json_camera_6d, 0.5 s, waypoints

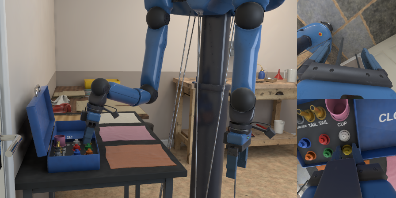R -251 167 1241, -27 96 11, -23 -18 96, 34. L 281 221 971, -3 98 18, -56 13 -82, 94. Base. Camera 455, 3 -98 -18
{"right": {"position": [-0.251, 0.167, 1.241], "rotation": [-0.934, -0.230, -0.272, -0.234, -0.179, 0.956], "gripper": 0.034}, "left": {"position": [0.281, 0.221, 0.971], "rotation": [0.831, 0.123, -0.542, -0.555, 0.134, -0.821], "gripper": 0.094}, "base": [0.000, 0.000, 0.000]}

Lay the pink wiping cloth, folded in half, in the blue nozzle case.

{"right": {"position": [-0.251, 0.145, 1.237], "rotation": [-0.934, -0.229, -0.276, -0.238, -0.179, 0.955], "gripper": 0.034}, "left": {"position": [0.275, 0.220, 0.975], "rotation": [0.831, 0.123, -0.542, -0.555, 0.134, -0.821], "gripper": 0.094}, "base": [0.000, 0.000, 0.000]}
